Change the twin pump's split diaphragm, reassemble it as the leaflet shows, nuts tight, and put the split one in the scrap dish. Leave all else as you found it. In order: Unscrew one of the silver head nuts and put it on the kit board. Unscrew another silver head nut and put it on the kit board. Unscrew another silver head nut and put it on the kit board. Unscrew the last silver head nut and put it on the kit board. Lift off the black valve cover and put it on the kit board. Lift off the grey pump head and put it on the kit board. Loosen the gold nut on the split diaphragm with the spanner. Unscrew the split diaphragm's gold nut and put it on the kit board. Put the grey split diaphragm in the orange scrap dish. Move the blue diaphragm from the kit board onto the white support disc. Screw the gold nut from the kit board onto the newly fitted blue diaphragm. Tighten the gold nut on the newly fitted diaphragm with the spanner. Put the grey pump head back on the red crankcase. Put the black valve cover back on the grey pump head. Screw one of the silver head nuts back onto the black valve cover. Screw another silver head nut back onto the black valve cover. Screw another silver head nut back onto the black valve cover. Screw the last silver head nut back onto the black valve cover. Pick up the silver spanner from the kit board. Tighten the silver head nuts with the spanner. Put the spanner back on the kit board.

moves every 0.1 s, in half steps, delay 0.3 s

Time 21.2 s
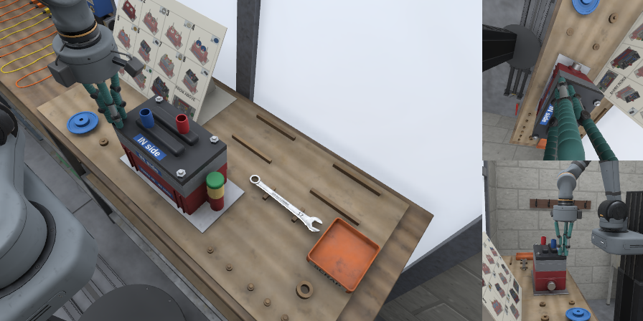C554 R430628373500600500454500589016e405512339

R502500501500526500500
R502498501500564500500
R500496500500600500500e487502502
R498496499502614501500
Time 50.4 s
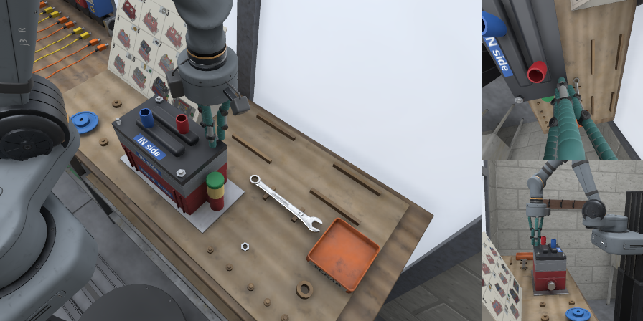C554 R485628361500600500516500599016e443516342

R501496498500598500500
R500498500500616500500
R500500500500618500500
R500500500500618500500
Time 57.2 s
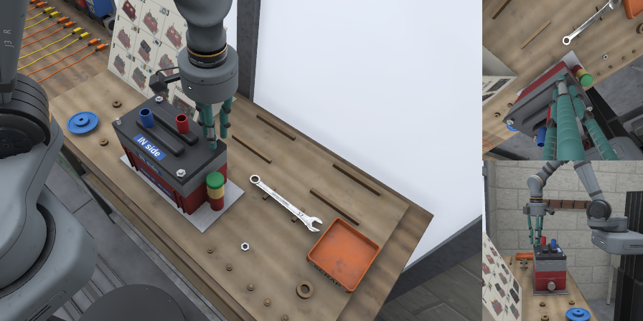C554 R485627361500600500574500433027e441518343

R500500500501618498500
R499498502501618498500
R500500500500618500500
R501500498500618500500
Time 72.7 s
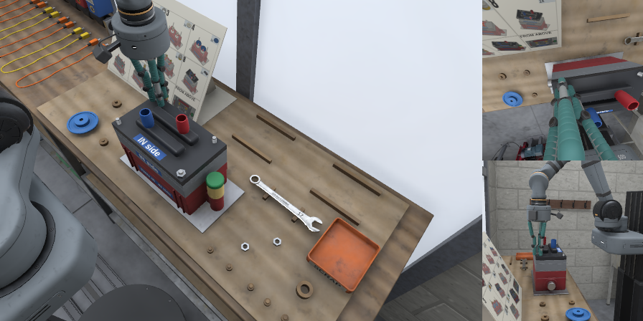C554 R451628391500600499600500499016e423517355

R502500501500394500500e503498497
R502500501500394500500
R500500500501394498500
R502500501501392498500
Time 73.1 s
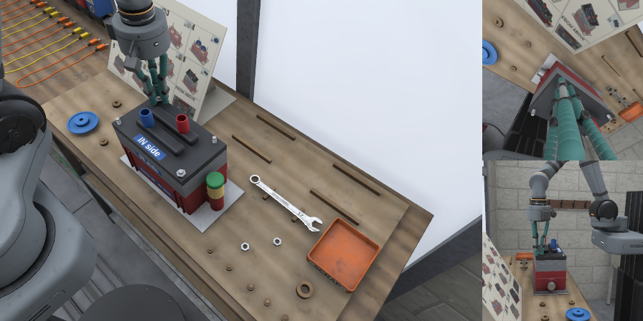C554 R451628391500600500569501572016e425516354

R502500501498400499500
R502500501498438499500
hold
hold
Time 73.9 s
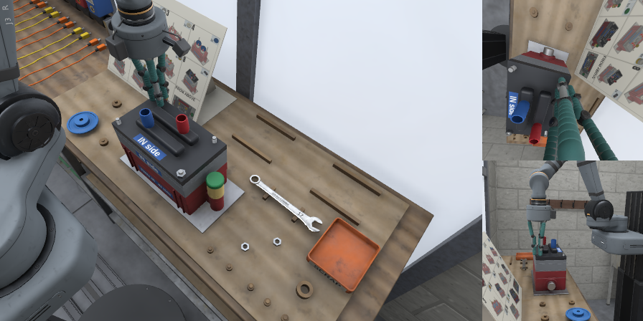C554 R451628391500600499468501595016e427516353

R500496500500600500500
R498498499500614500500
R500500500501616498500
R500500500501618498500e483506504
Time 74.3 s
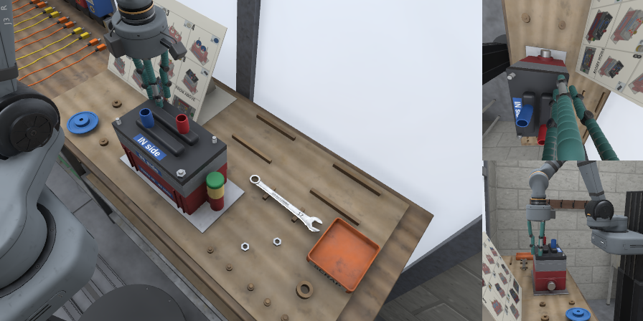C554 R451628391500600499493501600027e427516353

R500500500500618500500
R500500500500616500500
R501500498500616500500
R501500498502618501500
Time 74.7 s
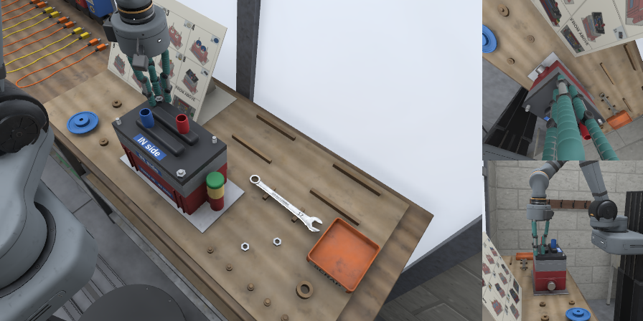C554 R451627391500600500573500569027e424516354

R500500500502618501500
R499500502500618500500
R499500502500618500500
R500500500500618500500
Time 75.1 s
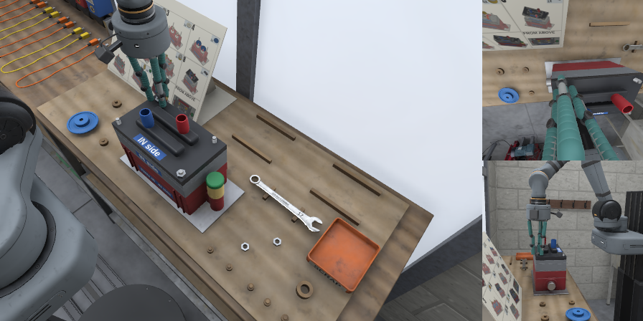C554 R451627391500600500599500487027e422517354

R500500500500616500500
R500500500500616500500
R500500500500618500500
R500498500500616500500e490508499
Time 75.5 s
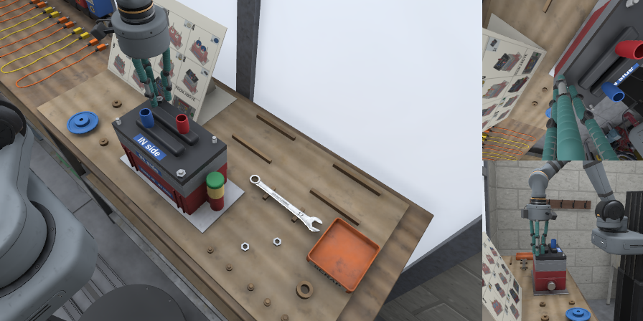C554 R451627391500600500550500414027e421518354

R500500500500618500500
R500500500501618498500
R500500500501616498500
R500500500500618500500
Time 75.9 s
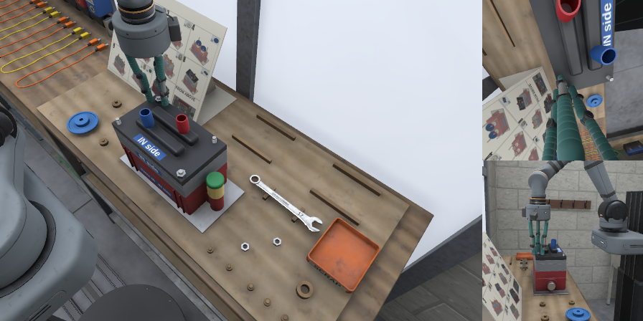C554 R451627391499600500465499406027e419520354

R498500499500614500500
R500502500500590500500
R500504500500562500485
R500504500500536500500
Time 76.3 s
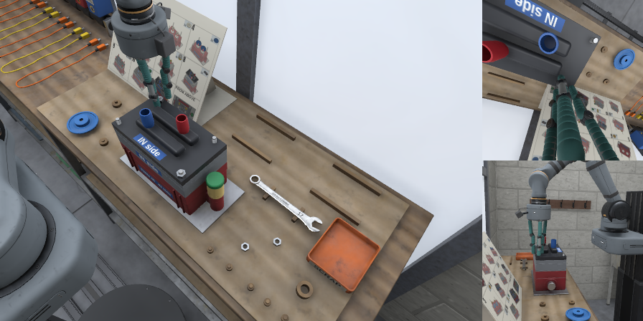C554 R451627391500600500405500469027e418521354

R500502500500512500500
R500500500500460500500
R500500500500410500500
R500500500500390500500
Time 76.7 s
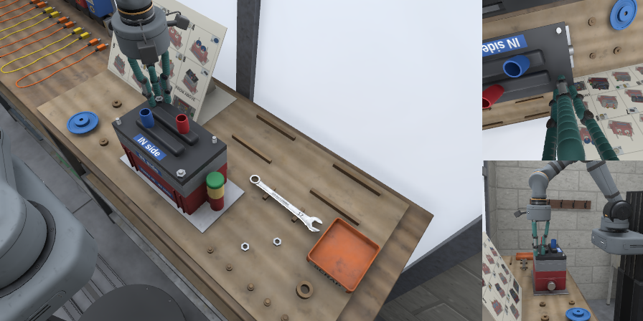C554 R451628391500600500402500520027e418521354

R502500501500386500500e500500500
R500500500500384500500
R502500501500384500500
R502500501498386499500
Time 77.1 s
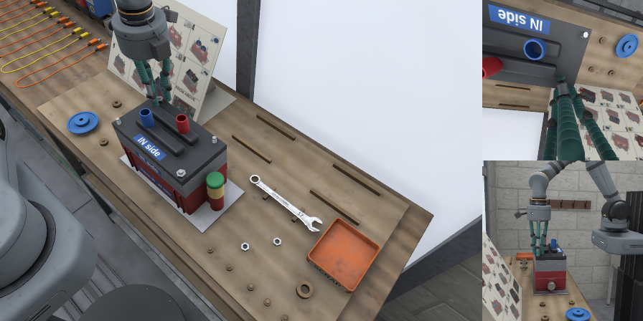C554 R451628391500600500406500467021e418520354

R502500501500386500500
R502500501500386500500
R502500501500384500500
R502500501500386500500
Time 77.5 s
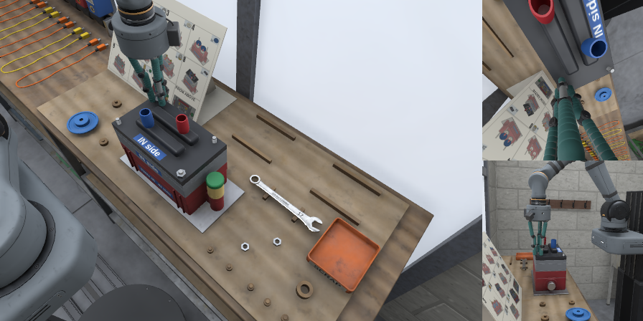C554 R451628391500600499466499406016e419520355

R502500501500384500500
R502500501500384500500
R502500501500384500500
R502500501500386500500
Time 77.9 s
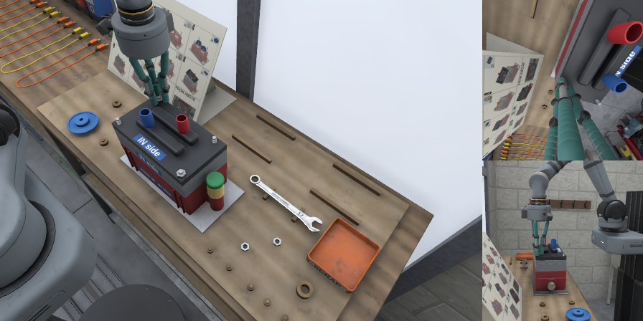C554 R451628391500600500550500414016e421519355

R502500501500386500500e501500498
R502500501500384500500
R500500500500384497500
R502500501501386498500
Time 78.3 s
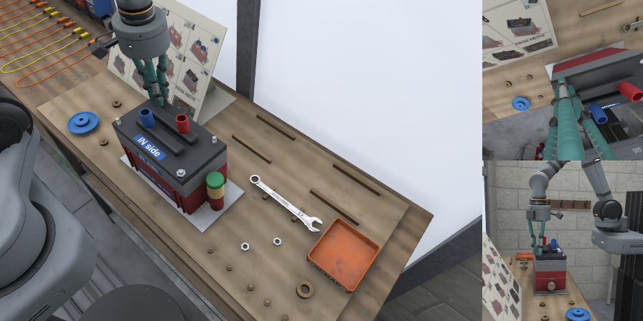C554 R451628391500600500599500484016e422517354

R502500501500384500500
R502500501498384499500
R502500501498384499500
R500500500500384500500
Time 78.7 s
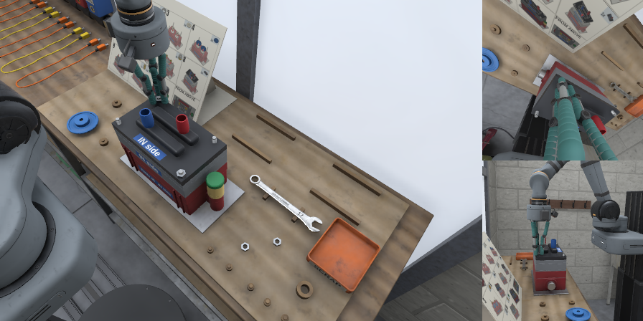C554 R451628391500600500575500566016e423517354

R500500500500392500500
R500500500500434500500
hold
hold
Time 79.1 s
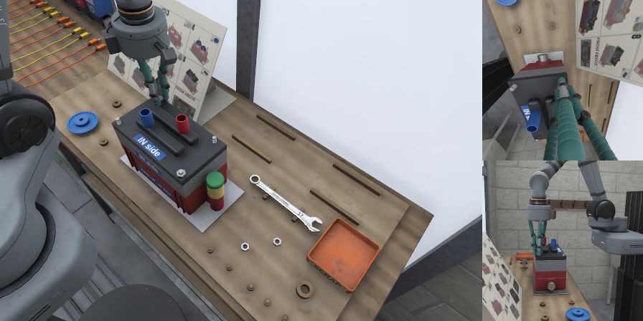C554 R451628391500600500497500600016e426516353

hold
R500500500500510500511
R500498500500526500500
R500496500500562500500e486502504
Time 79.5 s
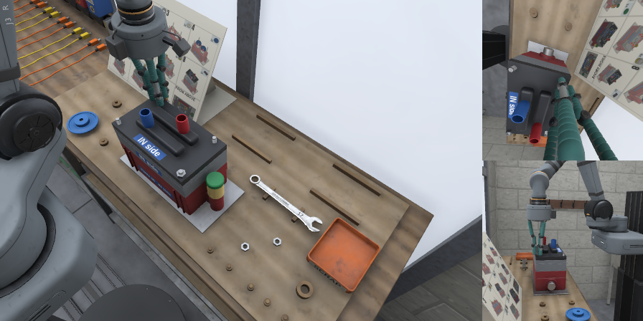C554 R451628391500600500468500595016e427515353

R500496500500600500500
R498498499500616500500
R502498501500616500500
R503500500500618500500
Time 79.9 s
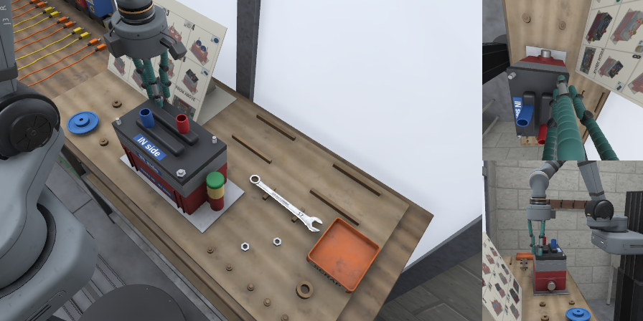C554 R451627391500600500492500600027e426516353

R500500500500620500500
R497500500500616500500
R500500500500618500500
R503500500500618500500
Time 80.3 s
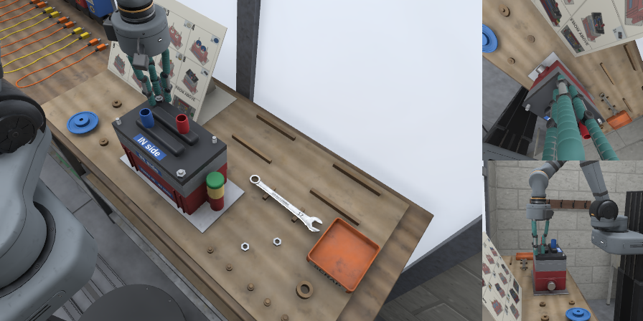C554 R451627391500600500573500569027e424516354

R501500498500618500500
R498500499500618500500
R499500502500616500500e486508501
R499500502501618498500
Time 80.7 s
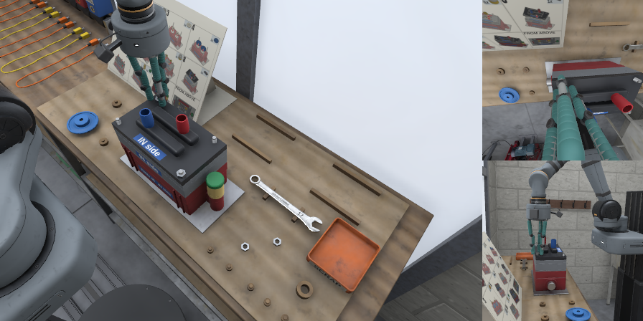C554 R451627391500600500599500487027e422517354

R498500499501618498500
R500500500500616500500
R502500501500618500500
R502500501500618500500
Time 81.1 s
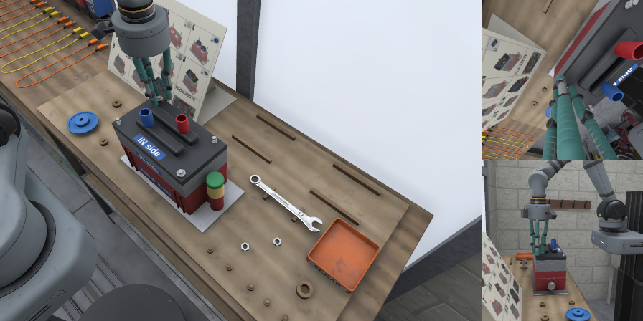C554 R451627391500600500551500414027e420519354

R498500499500618500500
R500500500501618498500
R500500500501618498500
R500500500500618500500
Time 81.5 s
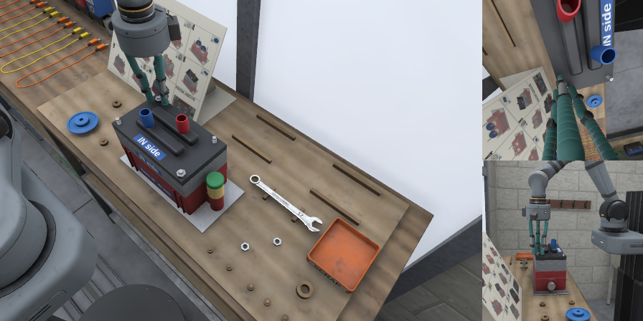C554 R451627391500600499465499406027e419520355

R500500500500614500500
R500502500500590500500
R500504500500564500485
R500504500500538500500
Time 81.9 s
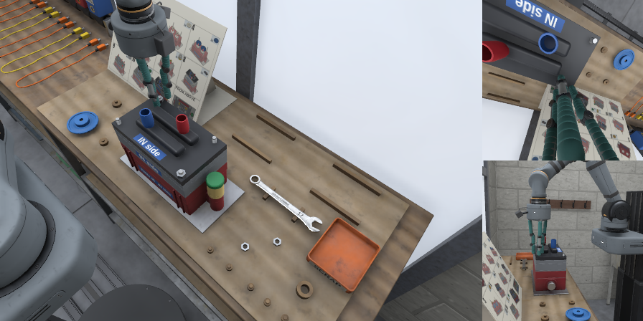C554 R451627391500600499405500469027e418521354

R500502500500512500500
R500500500500458500500
R502500501501408498500
R502500501500388500500e498500499
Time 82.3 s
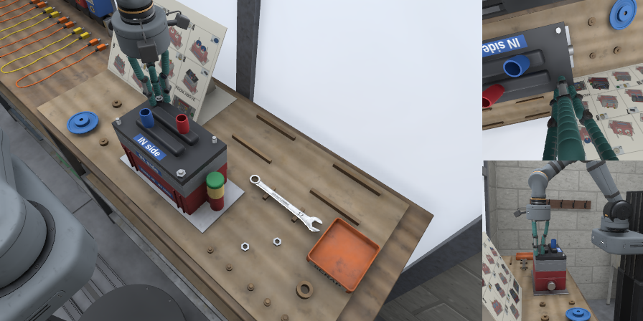C554 R451628391500600499402500521020e418521355

R502500501500386500500
R500500500500384500500
R502500501500384500500
R502500501500386500500
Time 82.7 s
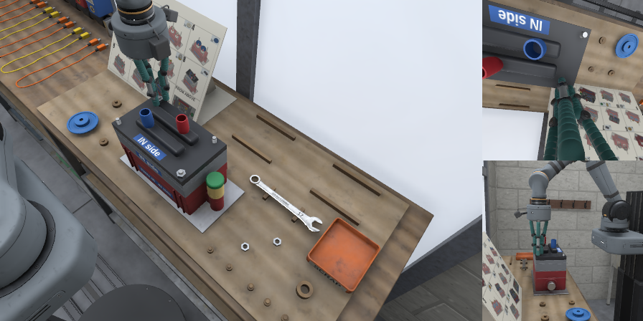C554 R451628391500600499406500467016e418521355

R502500501500384500500
R502500501500384500500
R502500501500384500500
R502500501500386500500
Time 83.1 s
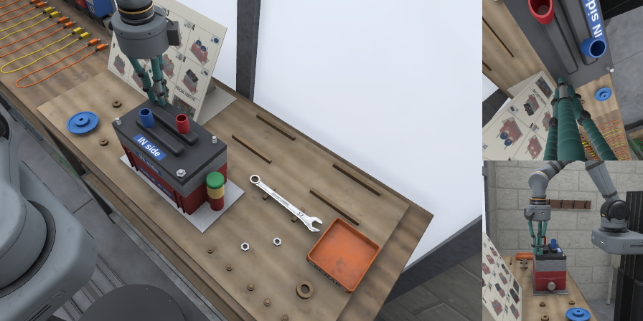C554 R451628391500600500466499406016e419520355

R502500501500384500500
R502500501500386500500
R502500501501386498500e501498498
R502500501501384498500
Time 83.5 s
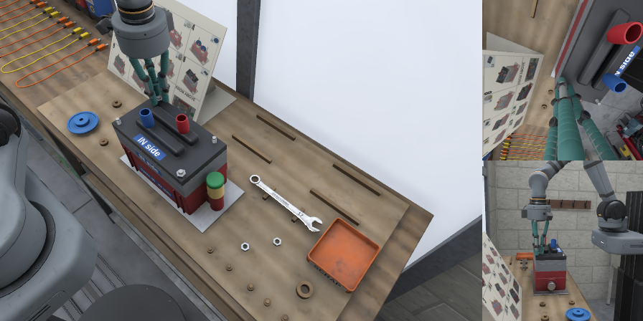C554 R451628391500600500550500414016e421519355

R502500501498384499500
R502500501498384499500
R502500501500384500500
R502500501500384500500
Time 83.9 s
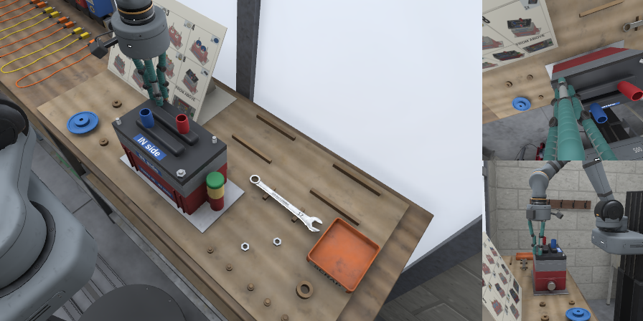C554 R451628391500600500599500483016e422518354

R502500501500386500500
R502500501500384500500e504498498
R502500501500384500500
R500500500501386498500
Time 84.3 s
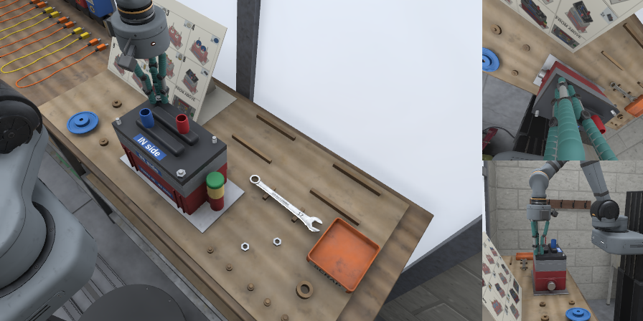C554 R451627391500600500575500566016e424516354

R500500500501392498500
R500500500498434499500
R502500501498478499500
hold
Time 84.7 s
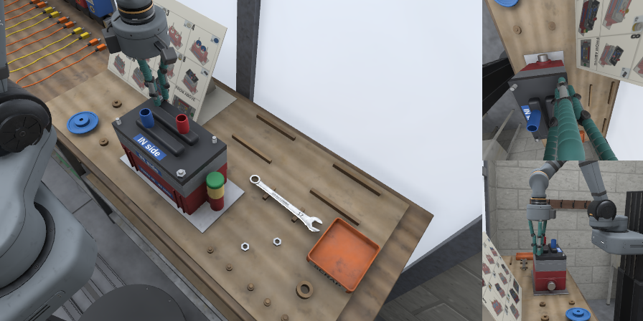C554 R451627391500600500498500600016e426516353

hold
R500500500500510500511
R500498500500526500500
R500496500500562500500
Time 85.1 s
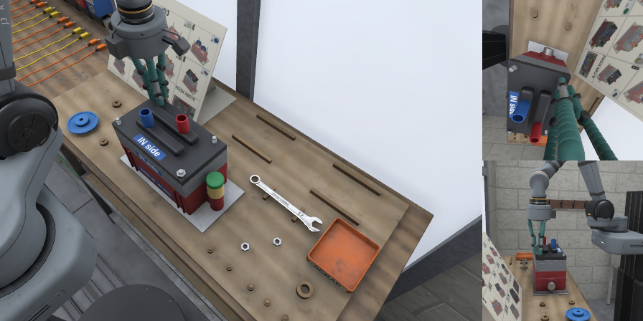C554 R451627391500600499468501595016e426516353

R500496500500598500500
R500498500500616500500
R500500500500618500500
R500500500500618500500
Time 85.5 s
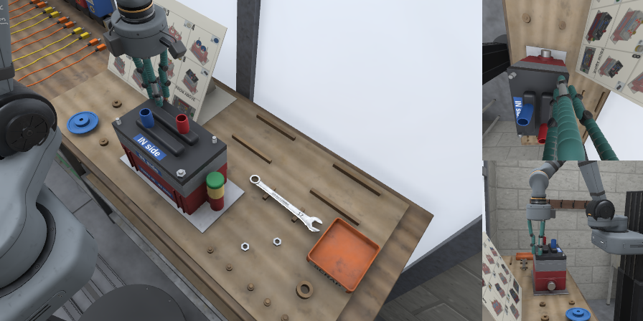C554 R451627391500600499492501600027e426516353

R500500500501616498500
R500500500501616498500
R500500500500618500500e486508504
R500500500502618501500
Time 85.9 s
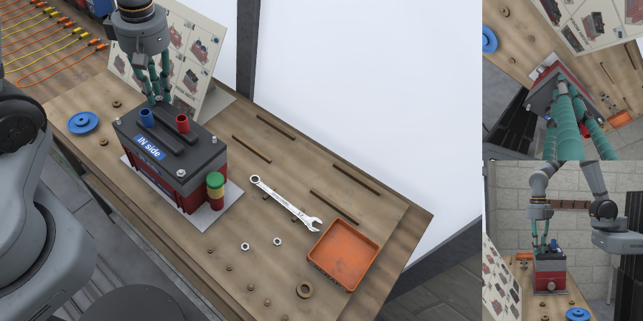C554 R451627391500600499573501569027e424516354

R498500499500618500500
R500500500500618500500
R502500501500616500500
R500500500500618500500
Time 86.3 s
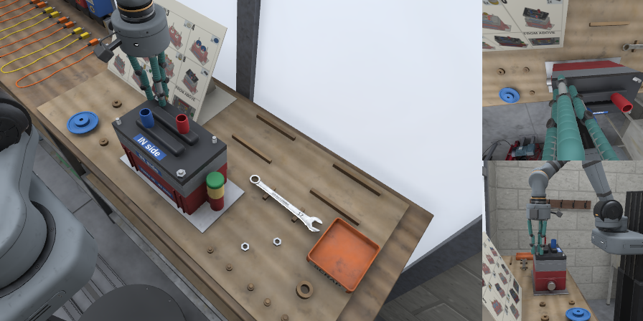C554 R451627391500600500599500486027e421518354

R498500499500618500500
R500500500501616498500
R500500500501616498500
R500500500500618500500
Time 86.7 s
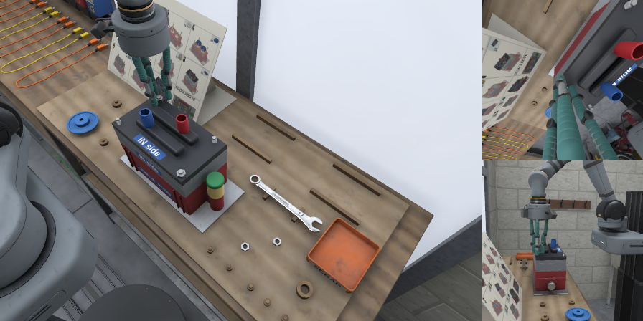C554 R451627391500600499551500414027e420519354

R500500500500618500500
R500500500500618500500
R500498500501618498500
R500500500501618498500
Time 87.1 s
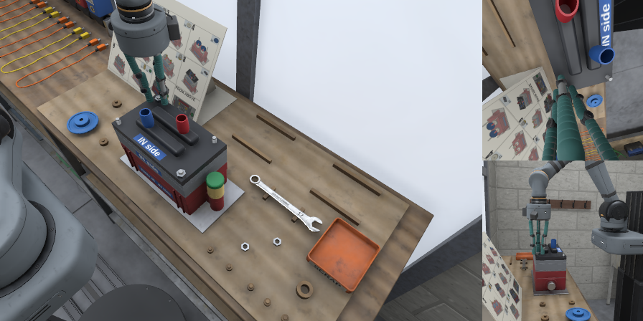C554 R451627391500600499465499406027e419519354

R500500500500612500500e493510499
R502502501500590500500
R500504500500562500485
R500504500500536500500
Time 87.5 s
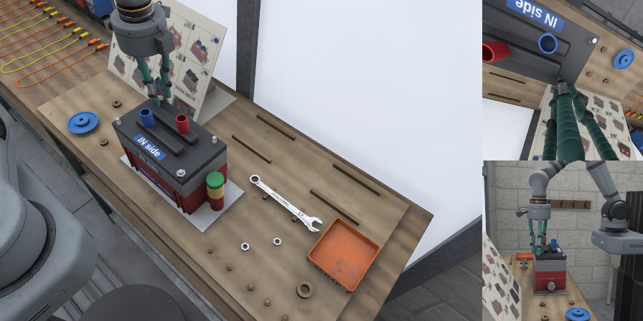C554 R451627391500600500405500469027e418520354

R500502500500512500500
R500502500500462500500
R500500500500412500500
R500500500500392500500
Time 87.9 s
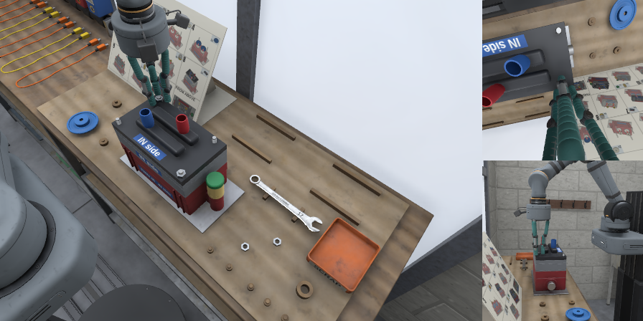C554 R451627391500600499402500520022e417522354

R500500500500388500500
R500500500500388500500
R502500501500388500500
R502500501500388500500
